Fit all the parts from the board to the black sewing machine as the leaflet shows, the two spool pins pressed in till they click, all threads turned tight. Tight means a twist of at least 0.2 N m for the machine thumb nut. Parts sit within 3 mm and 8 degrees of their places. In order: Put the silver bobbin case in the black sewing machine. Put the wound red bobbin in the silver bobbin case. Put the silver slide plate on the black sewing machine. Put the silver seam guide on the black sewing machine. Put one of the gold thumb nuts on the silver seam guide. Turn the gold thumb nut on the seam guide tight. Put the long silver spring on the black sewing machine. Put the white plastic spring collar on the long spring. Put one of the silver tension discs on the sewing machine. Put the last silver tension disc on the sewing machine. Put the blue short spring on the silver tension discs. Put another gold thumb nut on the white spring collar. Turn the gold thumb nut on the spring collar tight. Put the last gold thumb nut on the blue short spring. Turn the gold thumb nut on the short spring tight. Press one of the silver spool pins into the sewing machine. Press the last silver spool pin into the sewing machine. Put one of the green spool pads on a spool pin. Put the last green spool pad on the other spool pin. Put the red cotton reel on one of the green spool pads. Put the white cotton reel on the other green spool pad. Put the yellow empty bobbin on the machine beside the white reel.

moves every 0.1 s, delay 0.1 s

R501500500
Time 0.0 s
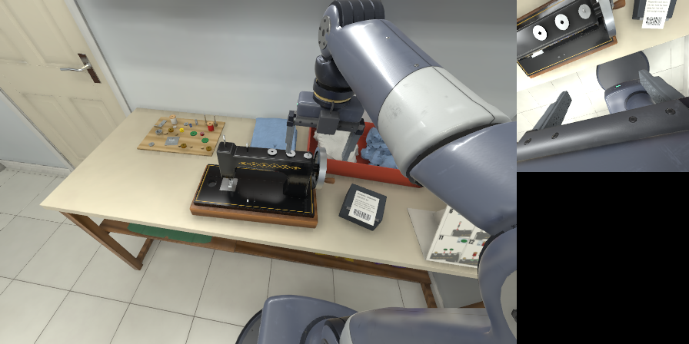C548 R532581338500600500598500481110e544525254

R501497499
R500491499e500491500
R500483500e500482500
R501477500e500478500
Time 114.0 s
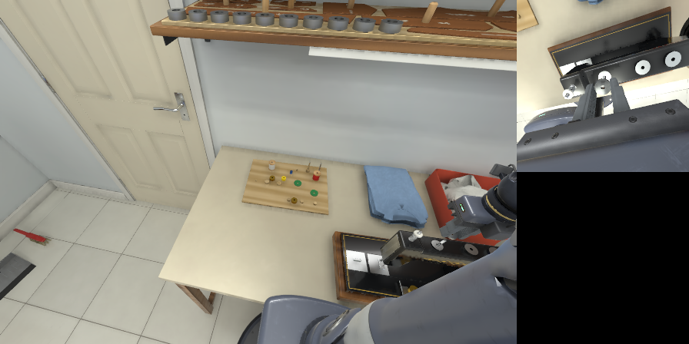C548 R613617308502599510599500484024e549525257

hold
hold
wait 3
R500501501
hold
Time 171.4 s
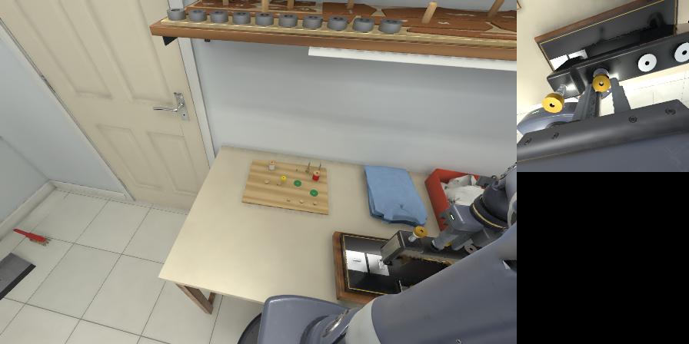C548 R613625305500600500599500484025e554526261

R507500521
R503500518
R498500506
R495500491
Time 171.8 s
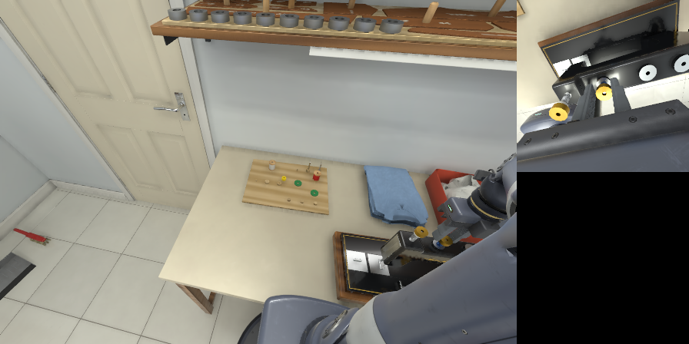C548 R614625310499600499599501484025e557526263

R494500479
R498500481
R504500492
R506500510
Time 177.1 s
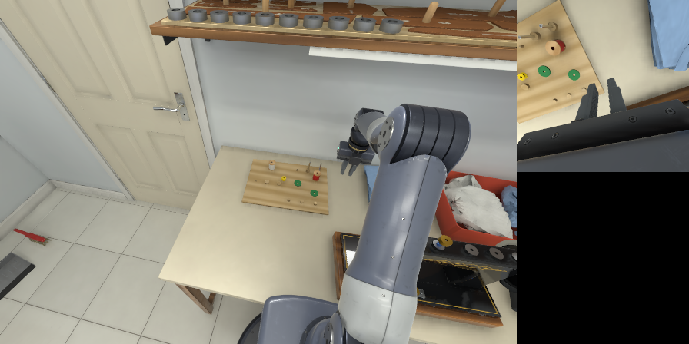C548 R582653389500600499596499473018e562554318

R483519543501495500500
R484519543501496500500
R485518540500496500500
R487515532500497500500
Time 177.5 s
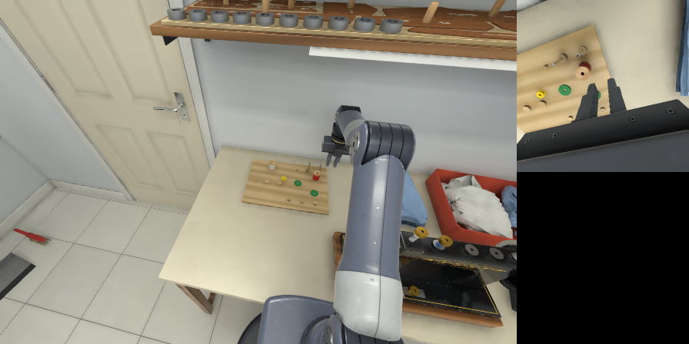C548 R575662408501600500598499480018e560572331

R491510523501498500500
R496504512
hold
hold
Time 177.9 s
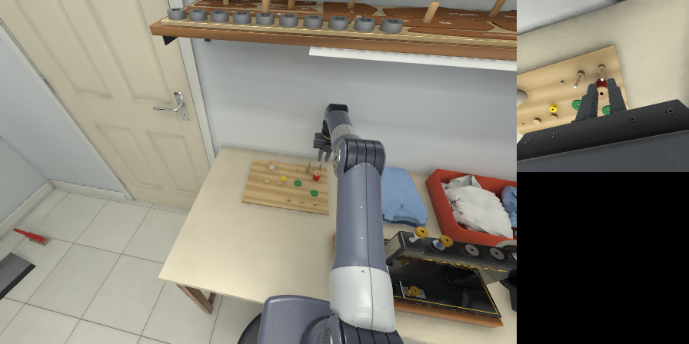C548 R570667419501600499599499483018e558587338

hold
hold
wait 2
R501498498
hold
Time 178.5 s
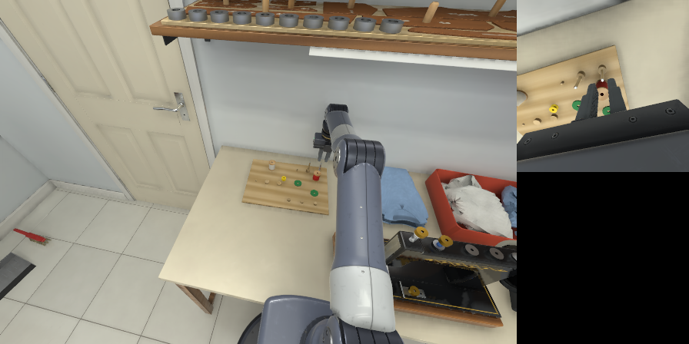C548 R570667419501600500599499483018e558586338

hold
hold
R500509500500499501500
R499518500
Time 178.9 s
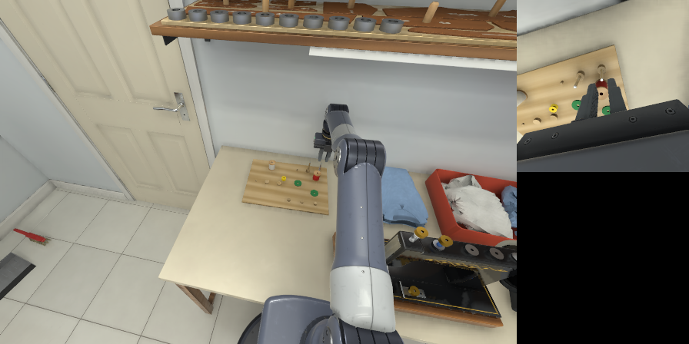C548 R571668419500600500599500484018e558587338

R500522500
R500518500501500500500
R500517499
R500515499
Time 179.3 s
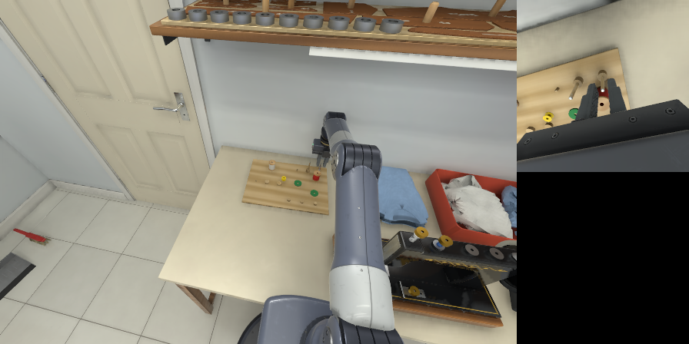C548 R570676419500600500599500484018e558591339

R500509499
hold
hold
R500499499500500500482
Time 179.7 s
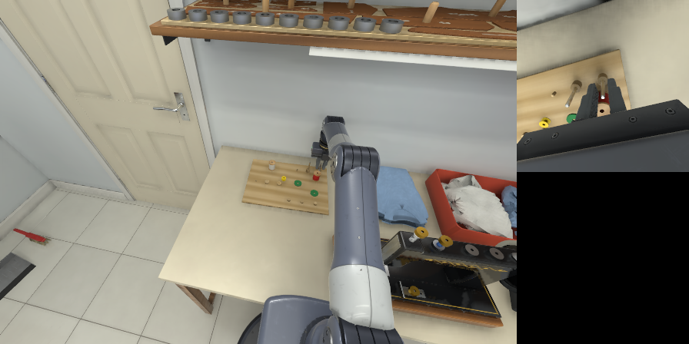C548 R570680419500600500599500484018e558593340

hold
hold
hold
R500497499
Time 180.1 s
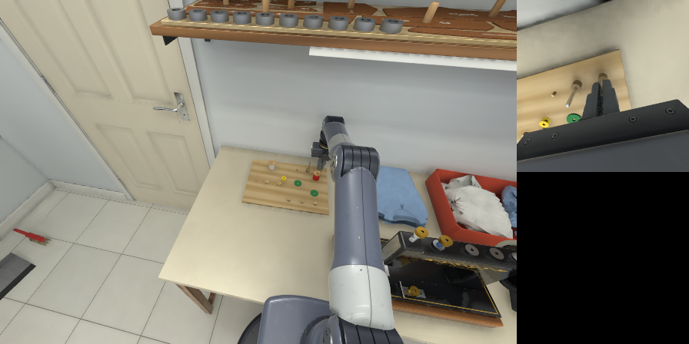C548 R570680419500600500599500484004e558593340

R500488499
R502478497
R509472492
R518471484
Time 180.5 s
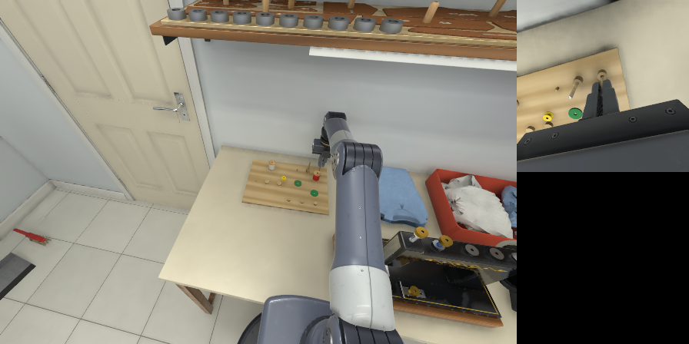C548 R572672418500600500599500484004e559588338

R522472471
R522476459
R520478453
R519479452
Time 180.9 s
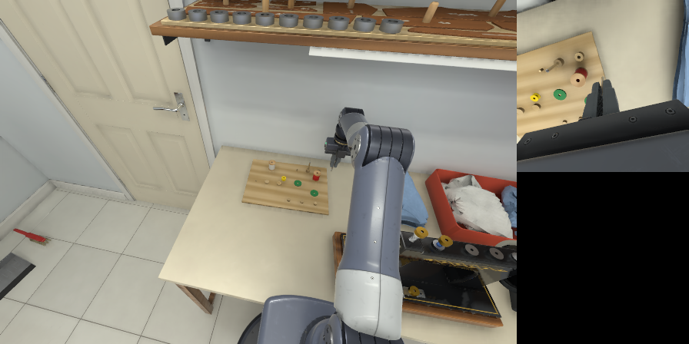C548 R581662403500600501599500484004e563567328

R520479452
R521479453
R522479454
R523478454
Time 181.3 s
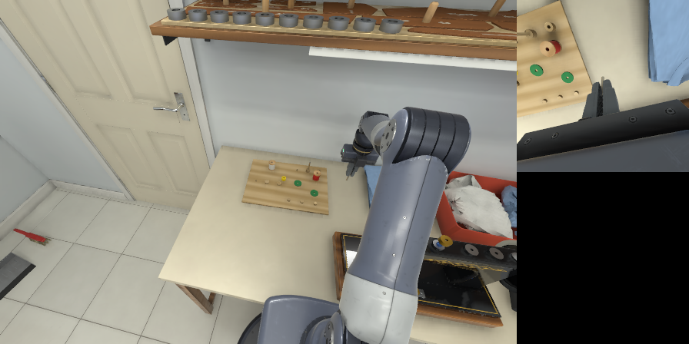C548 R590653383500600501599500484004e566551313

R523478455
R523478454
R523478454
R523478455
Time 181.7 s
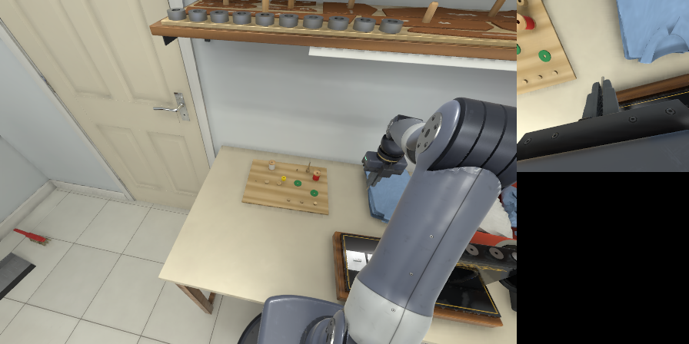C548 R599645366500600501599500484004e567543303

R523478456
R524478455
R524478455
R524478455
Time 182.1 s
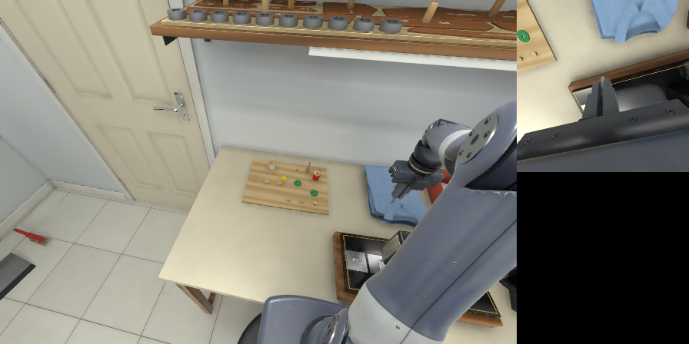C548 R609636347500600501599500484004e568535288

R524478456
R523478456
R524477456
R524478456499500500500
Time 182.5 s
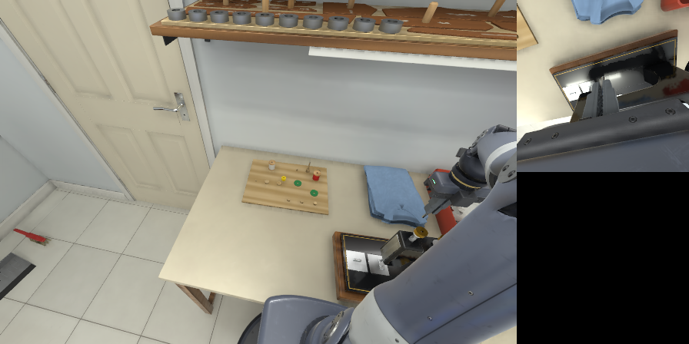C548 R620626328500600501599500484004e566530276

R523481457
R521485458
R516492466
R511498477
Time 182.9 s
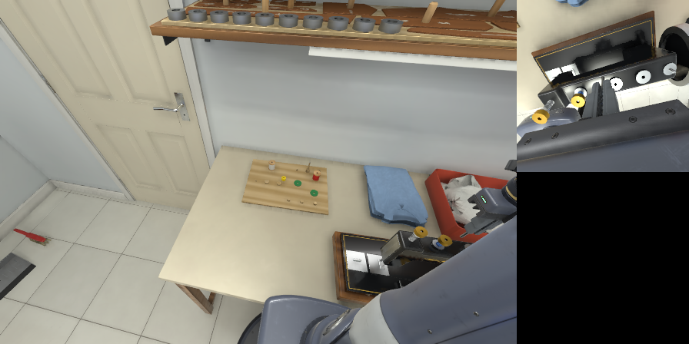C548 R629618310500600501599500484004e564528267

R506500487
R503500493
hold
hold
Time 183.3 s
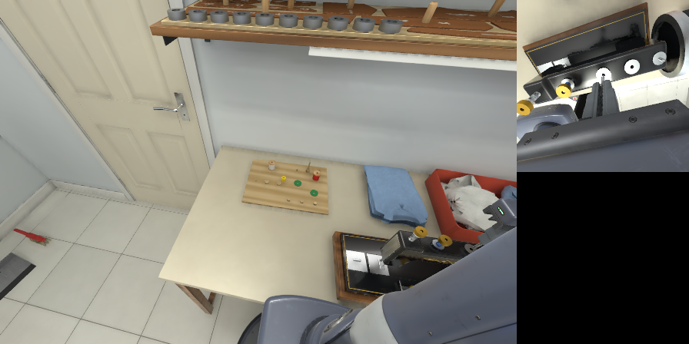C548 R632619305500600500599500484004e564528265

hold
R500500500
hold
R499501501
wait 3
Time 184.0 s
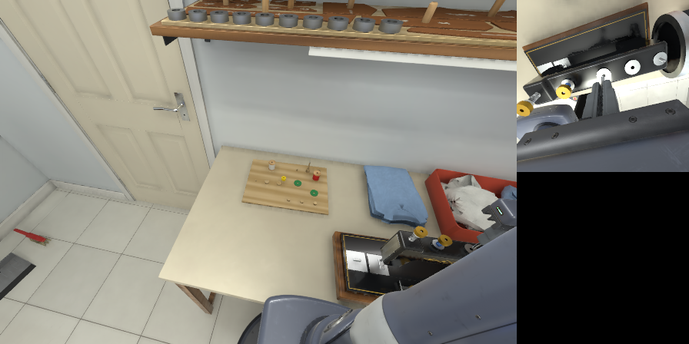C548 R632619305500600500599500484004e564528265

R501503499
R501507499
R501507500
R500505501
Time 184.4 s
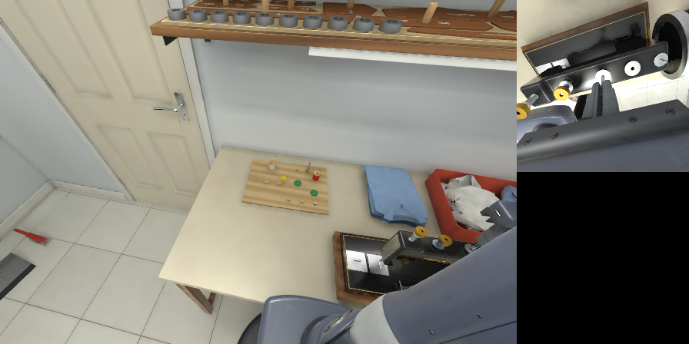C548 R632621305500600500599500484004e565528266

R500505501
R499507500
R499510500
R500512500
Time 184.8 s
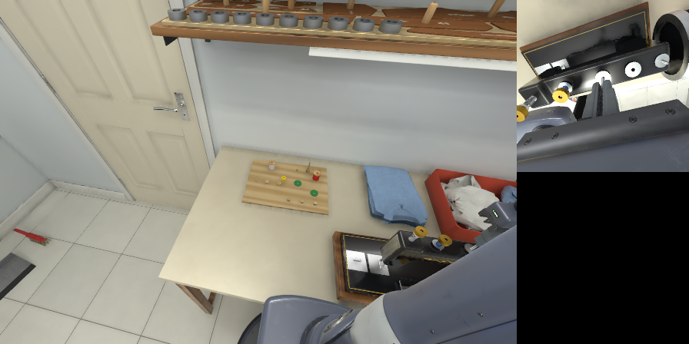C548 R632623305500600500599500484004e566528266

R500509500
R500511501
hold
hold
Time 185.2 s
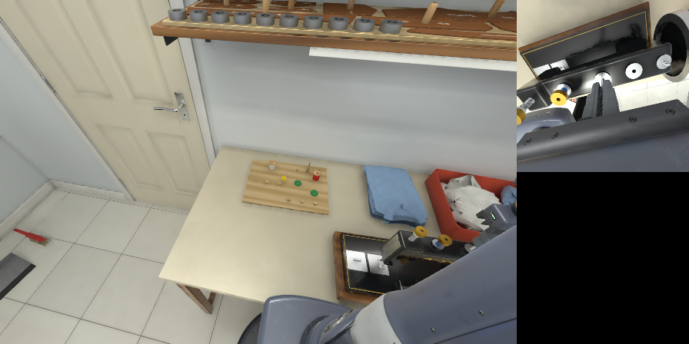C548 R632624305500600500599500484004e567529267

R499510500
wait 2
R499507500
R499504500
R499501500
R499499500
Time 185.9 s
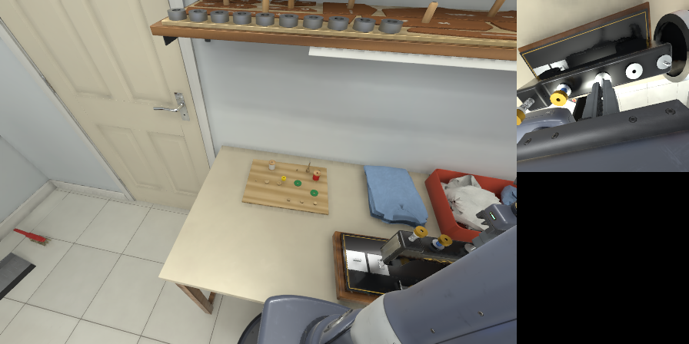C548 R632623305500600500599500484004e566529266

R499498500
hold
hold
R499498500499500501510
R499498500499500501509
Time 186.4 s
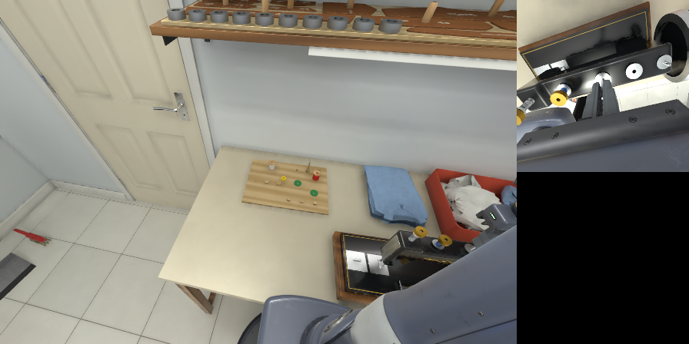C548 R632623305500600500599500484005e566529266

hold
R500500500
R500495500
R500484500
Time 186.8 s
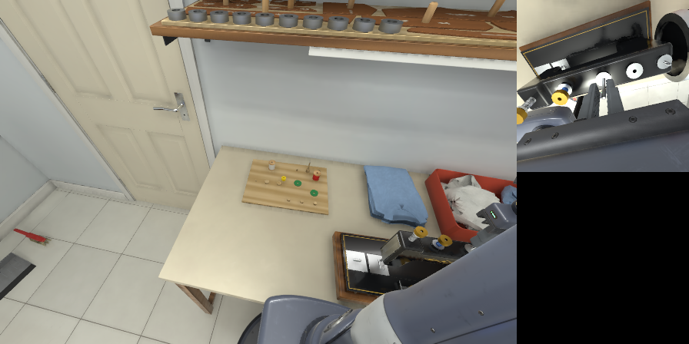C548 R632623305499600499599501484013e566529266

R499476503
R496473508
R489483519
R481501532
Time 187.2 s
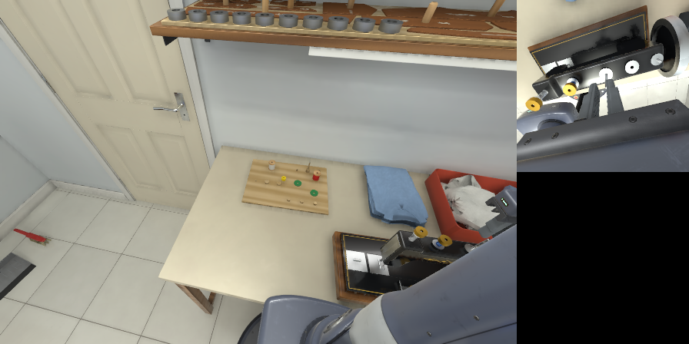C548 R631613308499600500599500484013e564528265

R475515540500500500504
R473521542
R473522541
R473522540501500500500
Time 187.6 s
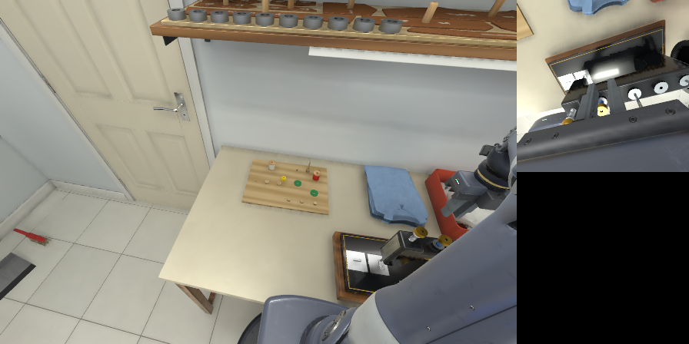C548 R620619325500600499599500484017e563529270

R473521541
R474521541
R474521542
R474520541
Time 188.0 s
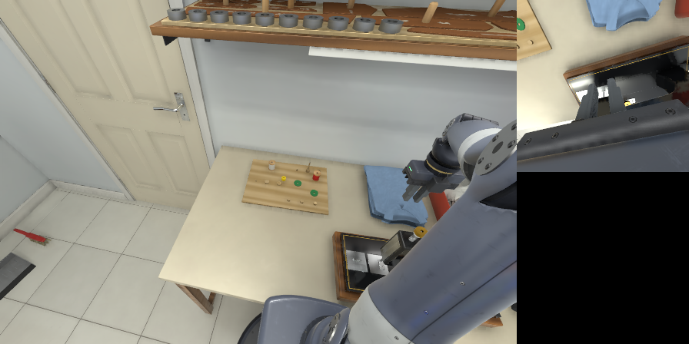C548 R607630345500600499599500484017e565533283

R474520541
R473520542
R474520542
R474520541
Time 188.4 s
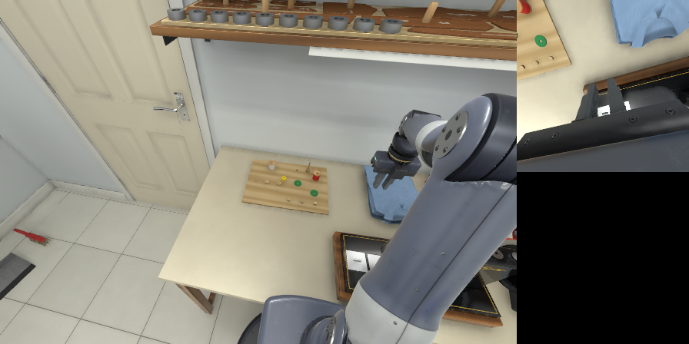C548 R595639364500600499599500484017e564539297

R474519541
R473519541501500500500
R473520542
R474520541
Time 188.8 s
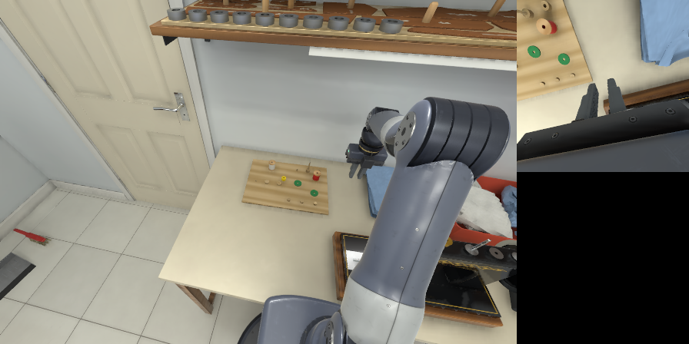C548 R583648382500600499599500484017e562548311

R474520541
R474519541
R474519542
R475519541
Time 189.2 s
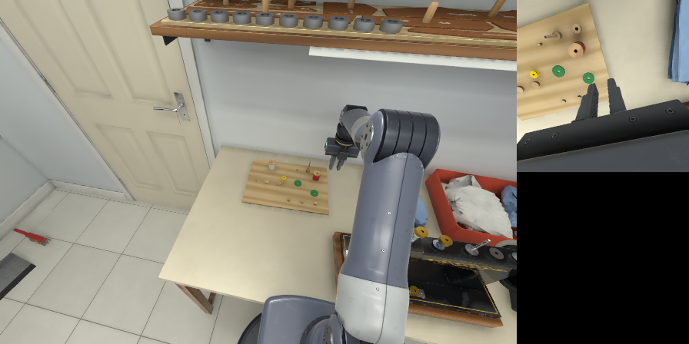C548 R573656398500600499599500484017e559558322

R474520540
R475519539
R478516535
R483512527
